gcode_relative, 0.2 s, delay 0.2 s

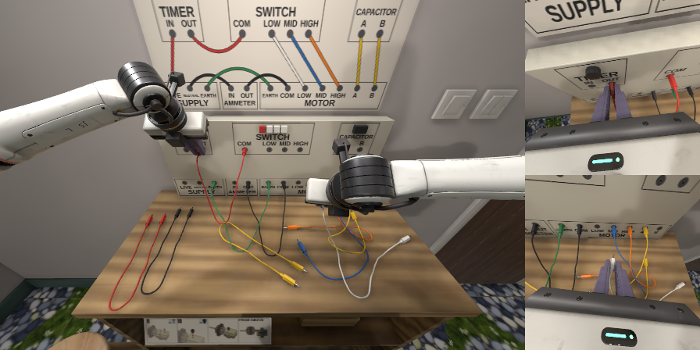R 521 -164 978, 64 -10 -77, -14 -99 1, 12. L 642 207 1076, 64 2 -77, 3 -100 0, 12. Base. Head 1 35. Camera 157 2 1323, 82 1 -57, 2 -100 0

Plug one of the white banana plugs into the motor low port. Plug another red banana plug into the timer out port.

T1 G91 G1 X37.9 Y8.5 Z-14.7 A0.0 B0.2 C1.8 S0.0
T2 G91 G1 X0.0 Y0.0 Z0.0 A0.0 B0.0 C0.0 S0.1
